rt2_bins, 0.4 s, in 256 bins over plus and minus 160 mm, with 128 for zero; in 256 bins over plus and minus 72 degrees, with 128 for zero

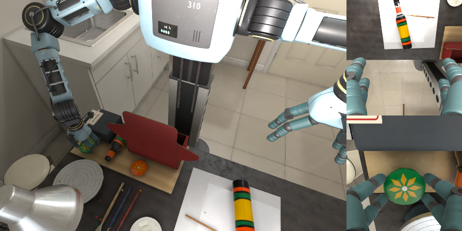R 399 -290 57, 0 0 -100, -1 100 0, 55, tips 19 -35 131, 19 36 131, -19 36 131, -19 -35 131. L 357 378 445, 0 0 -100, 0 -100 0, 112, tips 19 66 131, 19 -66 131, -19 -66 131, -19 66 131. Base. Camera 678 189 785, -61 -21 -76, -38 93 4

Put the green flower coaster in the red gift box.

0 128 128 129 128 128 128 163 128 128 128 128 128 128 128 128 128 128 128 128 128 128 128 128 128 128 0 128 128 128 128 128 128 128 128 128 128 128 128 128 128 128
